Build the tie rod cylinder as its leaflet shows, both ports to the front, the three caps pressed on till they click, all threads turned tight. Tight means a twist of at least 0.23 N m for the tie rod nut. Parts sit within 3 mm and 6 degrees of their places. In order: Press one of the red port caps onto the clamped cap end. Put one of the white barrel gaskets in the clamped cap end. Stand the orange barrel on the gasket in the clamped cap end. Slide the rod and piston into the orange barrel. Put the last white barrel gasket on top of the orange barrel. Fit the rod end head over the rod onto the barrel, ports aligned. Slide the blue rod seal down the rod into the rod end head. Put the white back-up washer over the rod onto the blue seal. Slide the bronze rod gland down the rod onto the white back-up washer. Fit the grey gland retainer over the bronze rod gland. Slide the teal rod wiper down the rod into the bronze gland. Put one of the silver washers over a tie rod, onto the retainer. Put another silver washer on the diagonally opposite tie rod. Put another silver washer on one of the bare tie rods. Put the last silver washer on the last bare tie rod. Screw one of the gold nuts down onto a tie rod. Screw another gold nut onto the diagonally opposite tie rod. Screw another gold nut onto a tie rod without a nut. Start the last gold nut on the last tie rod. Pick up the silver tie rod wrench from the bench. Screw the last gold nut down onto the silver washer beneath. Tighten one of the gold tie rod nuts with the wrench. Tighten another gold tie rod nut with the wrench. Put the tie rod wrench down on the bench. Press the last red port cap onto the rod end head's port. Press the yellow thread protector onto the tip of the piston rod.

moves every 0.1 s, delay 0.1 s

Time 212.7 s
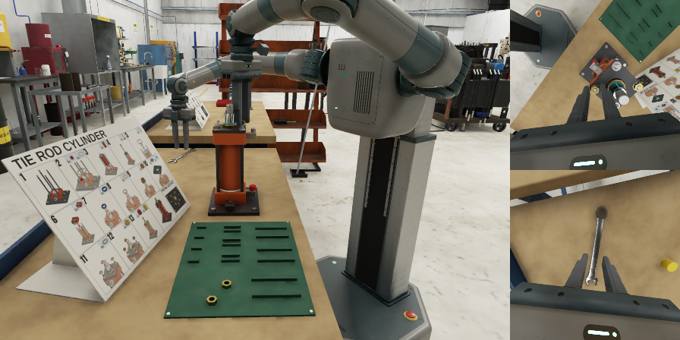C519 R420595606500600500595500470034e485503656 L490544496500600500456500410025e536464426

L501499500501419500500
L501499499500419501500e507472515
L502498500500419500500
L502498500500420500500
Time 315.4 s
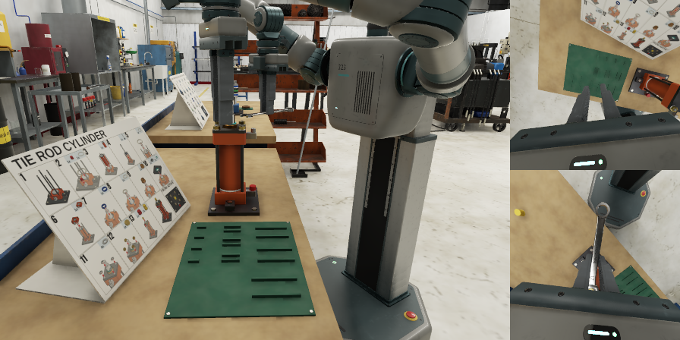C519 R509538510500600500562500421017e472443580 L484526407500600500461500592025e565478389

R516502448500517501500
R513514458500514500500e509495447
R509522472499509500500e504503460
R505519486499505500500
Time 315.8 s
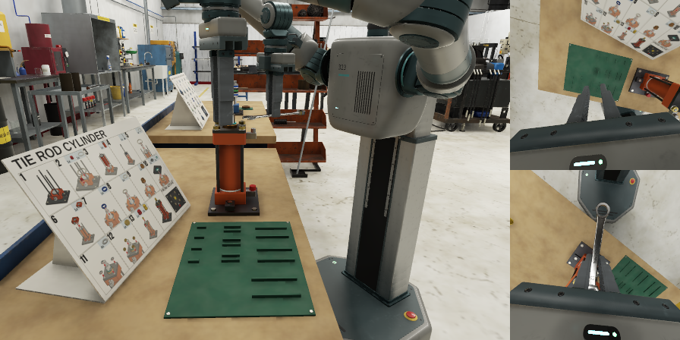C519 R513541495500600501548501412017e475440563 L484527407500600500461500592025e565478389

hold
hold
hold
hold
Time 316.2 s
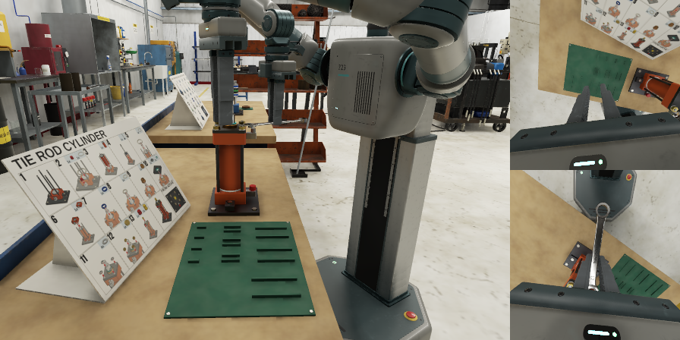C519 R514544494500600500547500411017e475441561 L484526407500600500461500592025e565478389

R499499501
R498499500500499500500
R496499498
R495499496
R493499495
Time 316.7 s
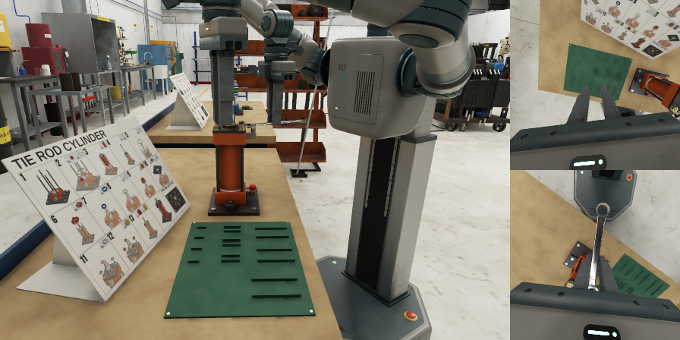C519 R513544493500600500547500412017e475441561 L484526407500600500461500592025e565478389

R493499493
R492499493
R491499491
R493500494
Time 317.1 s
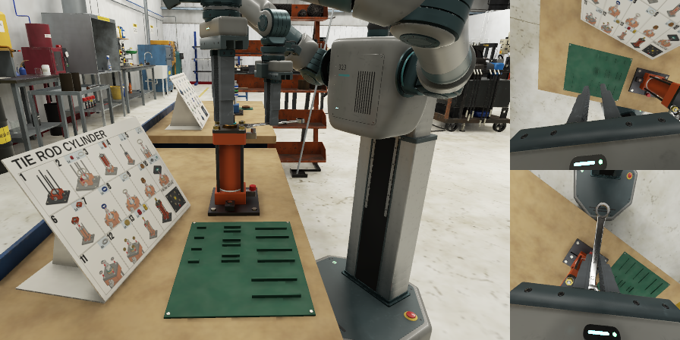C519 R510544491500600500548500412017e474443560 L484526407500600500461500592025e565478389

R496499495500502500500
R502498491500512501500
R507498485500523501500
R509499478500533501500
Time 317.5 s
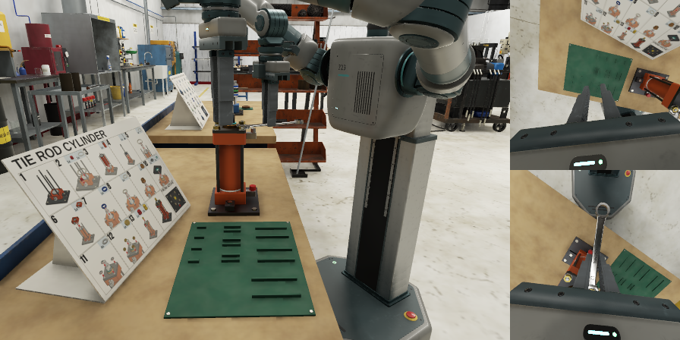C519 R510544489500600500543500410017e474443559 L484526407500600500461500592025e565478389

R508499474499537500500
R505499472499539500500
R502499471499539500500
R499499470499540501500e521488473
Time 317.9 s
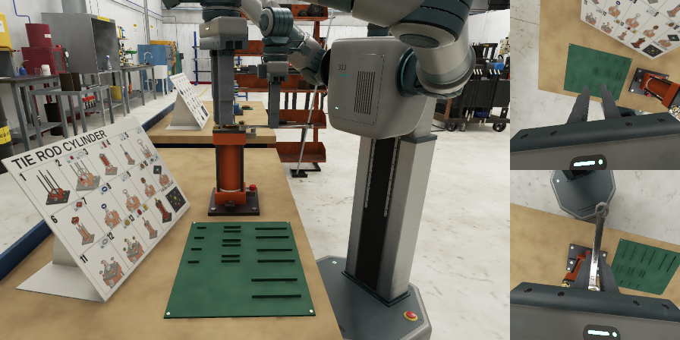C519 R512544480500600501501501400017e481438549 L484526407500600500461500592025e565478389

R496499471499538501500e520490475
R496499478499529501500
hold
hold
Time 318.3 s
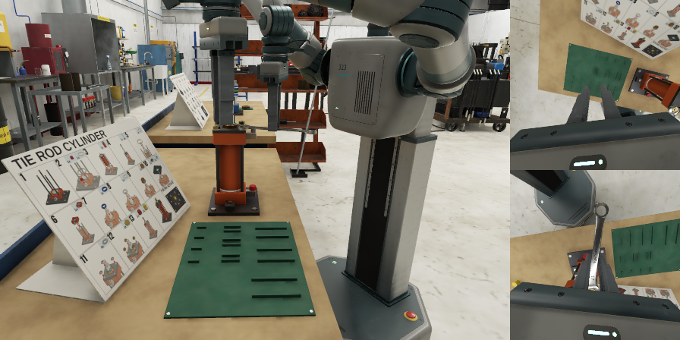C519 R512544473500600501470502405017e486436542 L484526407500600500461500592025e565478389

R498498497
hold
hold
R499498501498499501500
R501498504498497501500
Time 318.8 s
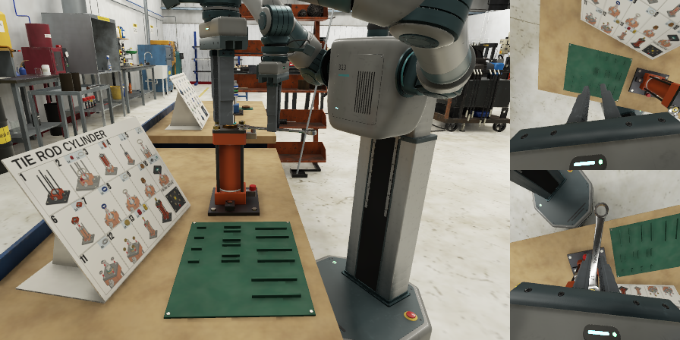C519 R512544473500600501468501405017e486436542 L484526407500600500461500592025e565478389

R505499504
R509499504
R513499503500498500500
R516495502500500500500
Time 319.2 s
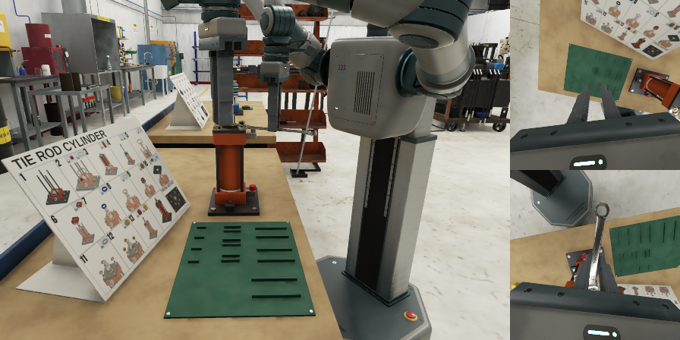C519 R512544473499600500471499404017e486435543 L484527407500600500461500592025e565478389

R508479499500504500500
R497461495500509500500
R479447486500521499500
R463444477500533499500
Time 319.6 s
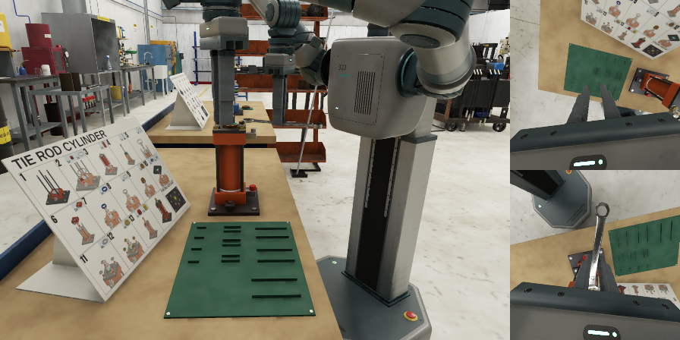C519 R513535471499600500463500407017e489431545 L484526407500600500461500592025e565478389

R448457467500545500500
R440479462500551500500
R441508461500550501500
R447533466499545501500
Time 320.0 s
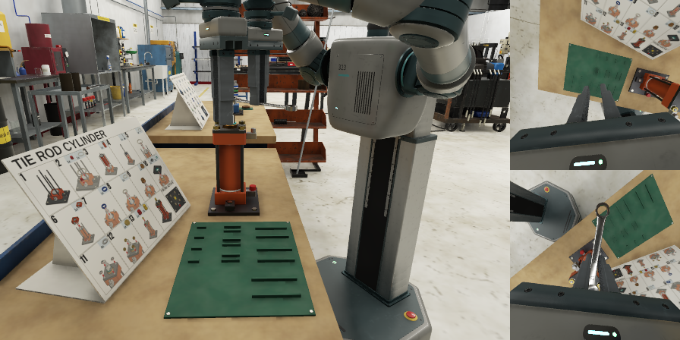C519 R496526460501600501422501437017e492431541 L484526407500600500461500592025e565478389

R460550475499534501500
R474554485499523502500
R487541493
R495524498
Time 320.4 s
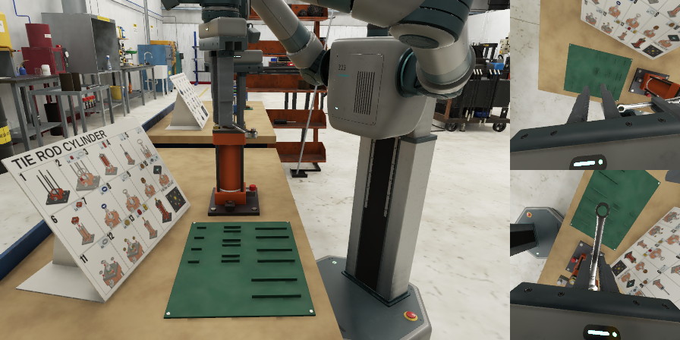C519 R486541453500600500407500464017e490438531 L484527407500600500461500592025e565478389

R499509500
hold
hold
hold
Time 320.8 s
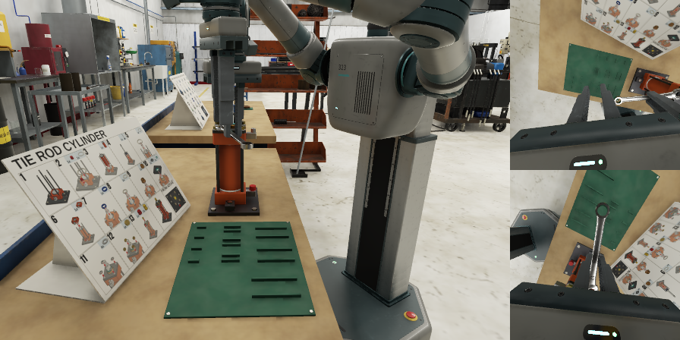C519 R485544453499600500406499465017e490439530 L484526407500600500461500592025e565478389

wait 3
R500499502
hold
hold
R499498502
R499498503
R498498505
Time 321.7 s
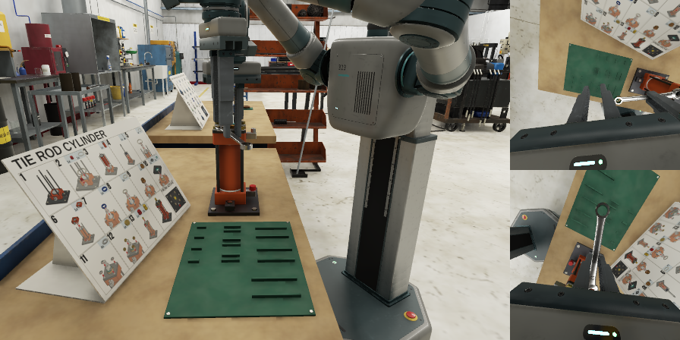C519 R485544453499600500406499465017e489439530 L484526407500600500461500592025e565478389

R496499507
R495499509
R494499511
R494499512
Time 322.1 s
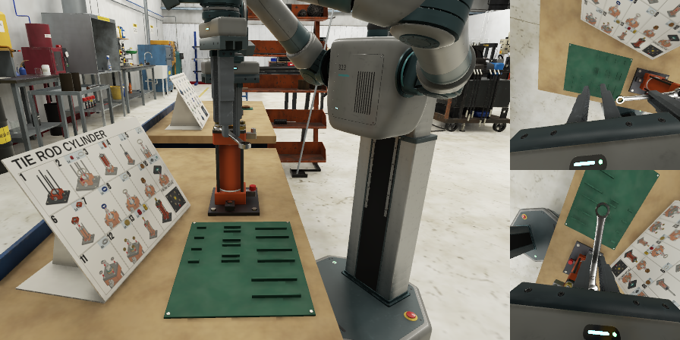C519 R484544454499600500406499465017e489439532 L484526407500600500461500592025e565478389

R494498512500501499500
R495498510
R496498507500502500500
R494499503500507500500
